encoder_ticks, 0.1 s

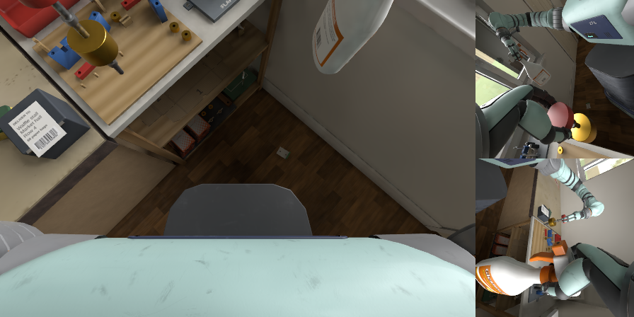R joints 147 95 -91 120 -69 70 118, 459 -169 1087, 43 0 -90, 0 100 0, 25, tips 11 20 104, 18 58 106, 2 56 105. L joints 95 95 -46 115 -71 94 113, 429 220 1020, 0 0 -100, 0 100 0, 44, tips 13 -11 104, 17 -68 105, 4 -68 105. Torso joints 112. Base. Head 0 62. Camera 211 1 1173, 17 0 -99, 0 -100 0
3715,3131,1009,3408,1259,2849,3392,25,11,20,104,18,58,106,2,56,105,3133,3129,1519,3354,1240,3122,3329,44,13,-11,104,17,-68,105,4,-68,105,112,0,0,2048,2048,2753

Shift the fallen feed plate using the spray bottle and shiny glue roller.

3718,3132,1011,3408,1259,2853,3393,10,14,51,91,17,35,97,3,45,100,3134,3130,1521,3356,1241,3122,3330,29,15,-48,92,17,-44,100,5,-53,101,113,15,-20,1965,2048,2753
